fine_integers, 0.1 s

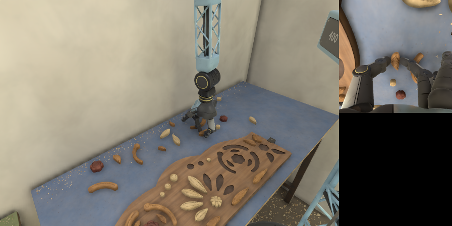R 430 -354 26, 1 -1 -100, 70 -71 2, 21, tips 0 -24 176, 30 120 161, 0 20 178, -30 118 162. Base. Camera 404 424 661, 19 -80 -56, -98 -21 -4
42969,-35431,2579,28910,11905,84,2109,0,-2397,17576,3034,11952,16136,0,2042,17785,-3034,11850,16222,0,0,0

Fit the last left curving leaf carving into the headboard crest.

42221,-35274,5447,29064,11526,81,594,0,-2055,17500,3034,11358,16632,0,1591,17706,-3034,11366,16609,2,0,2
